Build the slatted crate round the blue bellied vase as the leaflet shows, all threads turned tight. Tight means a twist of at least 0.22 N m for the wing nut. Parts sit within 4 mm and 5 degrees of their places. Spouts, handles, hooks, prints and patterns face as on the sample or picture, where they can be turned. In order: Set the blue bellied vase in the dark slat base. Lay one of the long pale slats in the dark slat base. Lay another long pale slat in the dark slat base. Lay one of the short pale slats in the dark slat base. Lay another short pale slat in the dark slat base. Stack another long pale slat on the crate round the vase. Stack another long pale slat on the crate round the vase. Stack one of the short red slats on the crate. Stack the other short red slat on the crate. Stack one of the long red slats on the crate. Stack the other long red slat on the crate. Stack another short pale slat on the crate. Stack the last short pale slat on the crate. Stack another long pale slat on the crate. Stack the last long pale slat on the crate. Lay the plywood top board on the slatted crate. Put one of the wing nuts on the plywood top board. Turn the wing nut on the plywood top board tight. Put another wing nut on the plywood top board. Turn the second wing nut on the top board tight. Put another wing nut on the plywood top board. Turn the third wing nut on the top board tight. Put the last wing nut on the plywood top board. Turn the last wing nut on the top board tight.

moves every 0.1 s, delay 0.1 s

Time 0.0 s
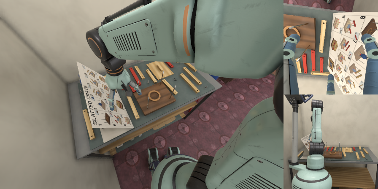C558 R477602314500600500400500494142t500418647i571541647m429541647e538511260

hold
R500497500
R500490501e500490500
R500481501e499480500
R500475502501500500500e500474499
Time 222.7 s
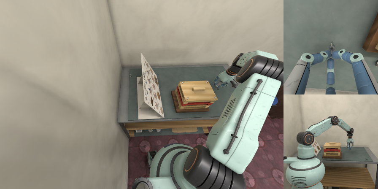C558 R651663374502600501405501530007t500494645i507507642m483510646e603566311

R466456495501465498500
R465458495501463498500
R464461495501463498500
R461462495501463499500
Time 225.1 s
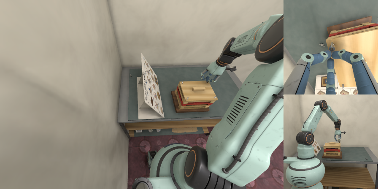C558 R613636367503600509434509425007t500494645i507507642m483510646e577527296

hold
R501503500
R500505500
R500506500
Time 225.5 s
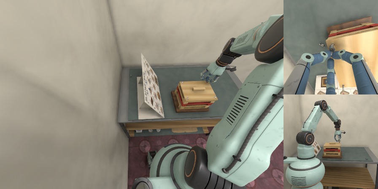C558 R613636367503600509434509425007t500494645i506507642m483510646e577527296

R500506500
R500504500
hold
hold
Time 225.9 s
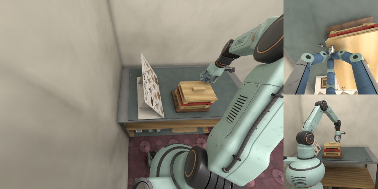C558 R613638367503600509434509425007t500493645i505506641m483510646e577528296

R500496500
R500492500
R502489499
R505489499
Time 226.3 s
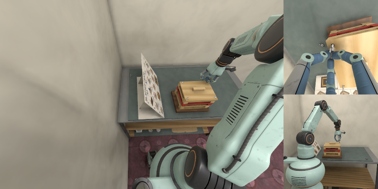C558 R613636367503600509434509425007t500493645i506506641m483510646e577528296

R508489499
R509490498
R506494498
hold
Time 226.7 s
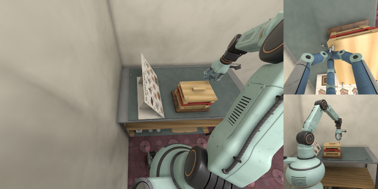C558 R616631366503600509434509425007t500493645i506506641m483510646e577526294

hold
hold
hold
R505495503501502501500
R511493507501504502500
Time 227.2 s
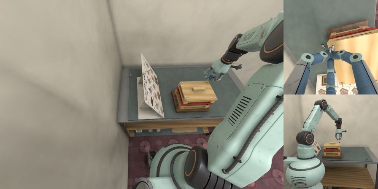C558 R617631366503600509434509426007t500493645i506506641m483510646e577526294

R521506511502510504500
R530522516505517506500
R534533518507522507500
R533537517509526507500
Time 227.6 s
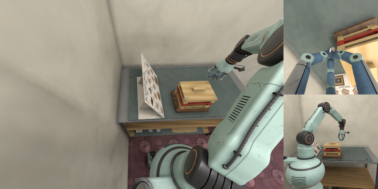C558 R627636372498599514420507440007t500493645i506506641m483510646e584532298

R531541515511529507500
R528542514512530507500
R525544513513530505500
R523546512513529503500
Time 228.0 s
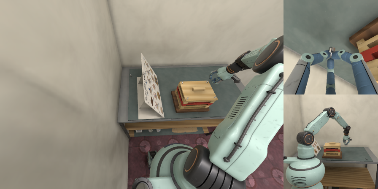C558 R640654380497595531402503481007t500493645i506506641m483510646e595545303

R518546509512525502500
R513543506510520501500
R508535503507515500500
R504528502505510499500
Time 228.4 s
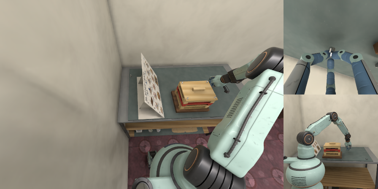C558 R647673383507589544401500516007t500493645i506506641m483510646e602556307

R501514501
hold
R499500499500501500500
hold
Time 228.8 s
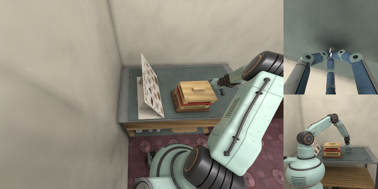C558 R648678384510588547402500521007t500493645i506506641m483510646e603560309

hold
R500504500
R500507500
R500505500
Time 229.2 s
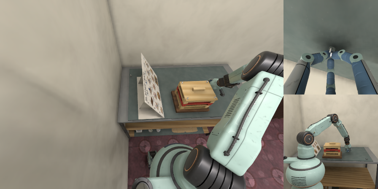C558 R648680384511588546402500522007t500493645i506506641m483510646e603560309

R500502500
hold
hold
Rt500504498i498496498
Rt500501499i499499499
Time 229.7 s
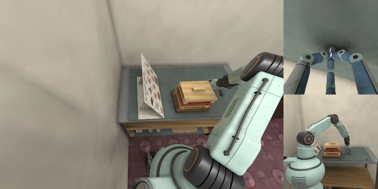C558 R648680384511588546402500522007t500493645i506506641m483510646e603561309

Rt500499500i501501500m499501500
R500499500t500497500i503501500m497502500
R500497500t500497500i503501500m499501500
R500493500m502499500
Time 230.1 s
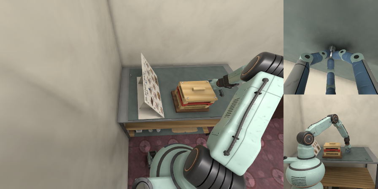C558 R648680384511588547402500522011t500491645i507507641m482511646e603561309

R500487500t500494500i502501501m503498500
R500482500t500493501i503500503
R500487500i505501504
Rt500496501i505501504
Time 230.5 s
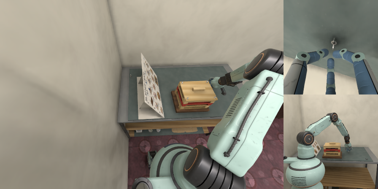C558 R648674384511588547402500522015t500485646i510508643m484509646e602557308

Ri504501502
hold
R500499501499500500500
R499498502494500502500
R499497503488501503500i501500500
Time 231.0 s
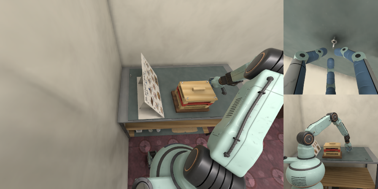C558 R648674384511588546402500522020t500482646i515509646m484509646e602557308

R499498504481503505500
R499499505475504507500
R501500503475504506500
R500502502480503504500
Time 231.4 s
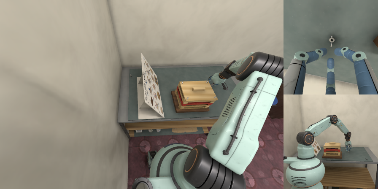C558 R647673385504598521403499525020t500482647i516509646m484509646e601565313

R499502501487502503500
hold
hold
R500500500500500500500
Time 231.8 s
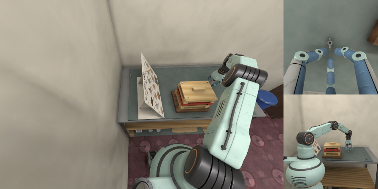C558 R647674385500600500404500529020t500482647i516509646m484509646e602579317

R500500500
R500501500
R501507500
R502514500
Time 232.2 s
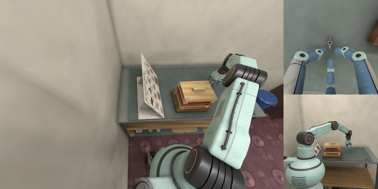C558 R647674385500600500404500529020t500482647i516509646m484509646e602579317

R502515501
R501513501
hold
R500502500
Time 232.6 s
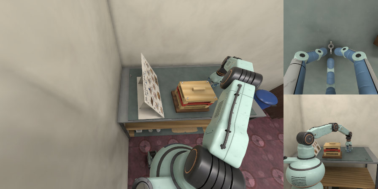C558 R648680385500600500404500529020t500482647i516509646m484509646e602584318

hold
hold
Rt500503500i498498500m499501500
Rt500506498i494497497
Rt500506498
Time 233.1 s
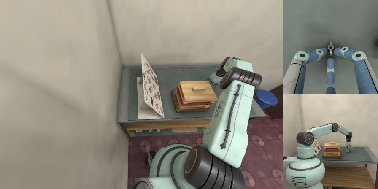C558 R648680385500600500404500529019t500483647i515509646m484509646e602585318

Rt500507498i494497497
Rt500506499i495497497
Rt500506499i495497497
Rt500506498i495497497
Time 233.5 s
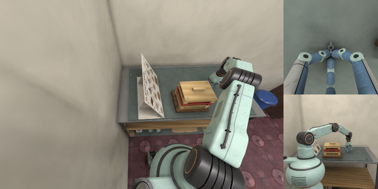C558 R648680385500600500404500529010t500491645i509505643m483510646e603585318

Rt500507498i495496497
Rt500507497
Ri496495497
Rt500505497
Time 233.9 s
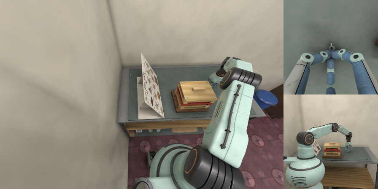C558 R648680385500600500404500529007t500494644i507507642m483510646e603585318

hold
hold
R500497500
R500493500
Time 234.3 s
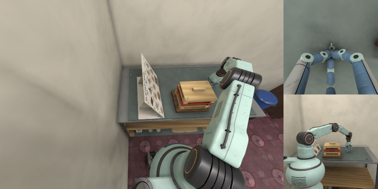C558 R648680385500600500404500529007t500494644i507507642m483510646e603585318

R500488500
R499484499
R496476498500496500500
R492469497500489499500
